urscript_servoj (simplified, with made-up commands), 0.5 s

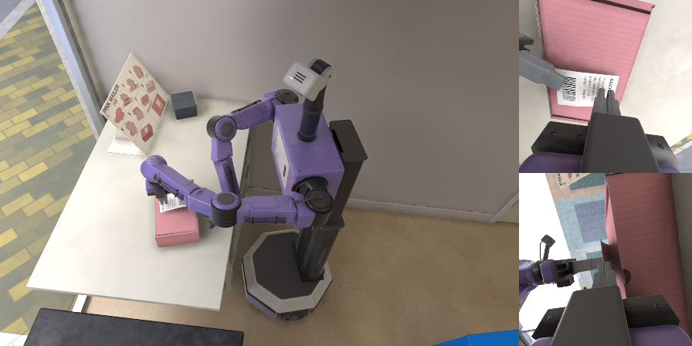R joints 99 -21 39 94 -9 139 6, 498 -10 101, 92 -39 -7, -7 0 -100, 0. L joints 94 1 74 54 74 96 -66, 586 -19 119, -1 0 -100, 100 2 -1, 5. Torso joints 831. Base. Camera 409 857 1394, -14 -60 -79, -98 17 5
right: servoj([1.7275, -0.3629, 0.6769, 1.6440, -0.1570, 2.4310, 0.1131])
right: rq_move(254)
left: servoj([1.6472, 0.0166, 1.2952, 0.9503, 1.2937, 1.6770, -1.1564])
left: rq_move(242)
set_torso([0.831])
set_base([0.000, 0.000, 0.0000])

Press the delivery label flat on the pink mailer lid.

right: servoj([1.7242, -0.3618, 0.6772, 1.6390, -0.1564, 2.4255, 0.1128])
right: rq_move(219)
left: servoj([1.5835, -0.0201, 1.2835, 0.8928, 1.2836, 1.6240, -1.1513])
left: rq_move(252)
set_base([0.000, 0.000, 0.0002])
